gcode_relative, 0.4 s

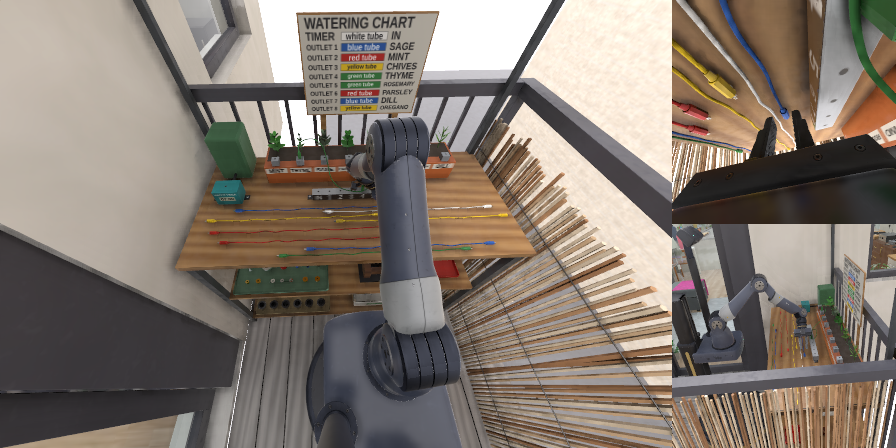R 594 -92 40, 0 -64 -77, 100 0 0, 25. Base. Camera 14 150 697, 58 -3 -81, -4 -100 0

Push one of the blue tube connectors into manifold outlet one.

G91 G1 X0.4 Y-24.0 Z-13.8 A0.0 B0.1 C-0.5 S17.6
